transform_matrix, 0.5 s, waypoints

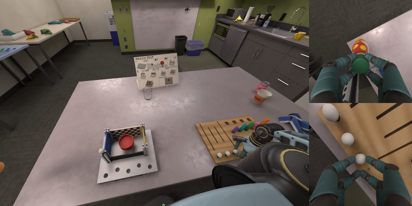R 137 -570 798, 0 0 -100, 70 -71 0, 19, tips 19 -17 130, 19 18 131, -19 5 129, -19 -7 129. L 491 470 1146, 0 0 -100, 74 -67 0, 16, tips 19 16 130, 19 -16 130, -19 -13 130, -19 12 130. Base. Camera 126 -35 1426, 64 -31 -70, -43 -90 0
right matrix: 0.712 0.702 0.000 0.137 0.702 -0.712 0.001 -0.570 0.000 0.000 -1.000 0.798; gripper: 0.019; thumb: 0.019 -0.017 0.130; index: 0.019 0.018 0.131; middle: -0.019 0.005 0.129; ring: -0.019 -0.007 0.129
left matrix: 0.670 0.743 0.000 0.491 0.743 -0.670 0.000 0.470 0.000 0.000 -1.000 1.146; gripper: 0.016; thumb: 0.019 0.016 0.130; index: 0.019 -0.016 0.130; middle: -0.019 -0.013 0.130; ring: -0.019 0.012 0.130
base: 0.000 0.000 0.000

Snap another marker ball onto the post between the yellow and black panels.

right matrix: 0.706 0.709 0.000 0.154 0.709 -0.706 0.000 -0.558 0.000 0.000 -1.000 0.840; gripper: 0.004; thumb: 0.019 -0.008 0.127; index: 0.019 0.002 0.125; middle: -0.019 -0.007 0.123; ring: -0.019 0.005 0.123
left matrix: 0.670 0.742 0.000 0.490 0.742 -0.670 -0.001 0.470 -0.001 0.001 -1.000 1.148; gripper: 0.000; thumb: 0.017 -0.009 0.117; index: 0.026 0.020 0.105; middle: -0.011 0.015 0.113; ring: -0.011 -0.017 0.113
